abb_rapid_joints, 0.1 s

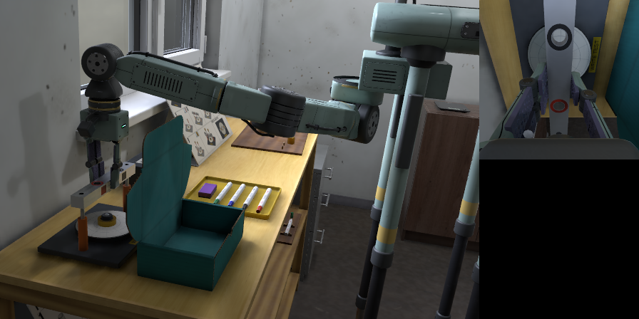R joints -70 101 83 59 -95 -102 100, 716 419 135, -1 0 -100, -100 0 1, 28. Torso joints 617. Base. Camera 228 1289 521, 21 -92 -32, -97 -25 7
MoveAbsJ [-70.5,100.5,82.6,59.0,-95.1,-101.9,100.3], vmax, fine, tool0;
g_MoveTo 27.7;
Set_torso [617.0];
Set_base [0.0,0.0,0.0];

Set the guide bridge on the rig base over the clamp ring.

MoveAbsJ [-70.7,100.1,82.6,59.6,-94.9,-101.7,100.0], vmax, fine, tool0;
g_MoveTo 15.2;
